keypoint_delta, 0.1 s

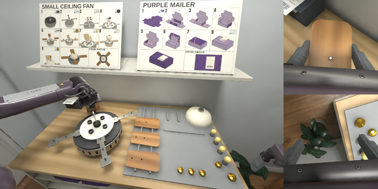R 461 436 156, 0 100 0, -95 0 32, 110. L -323 442 556, -34 67 66, 89 0 46, 79. Base. Head 19 34. Camera 1378, 0 56 83, 100 0 0

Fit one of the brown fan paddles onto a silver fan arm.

R500500500 L500502500492499496509499505 B500500500
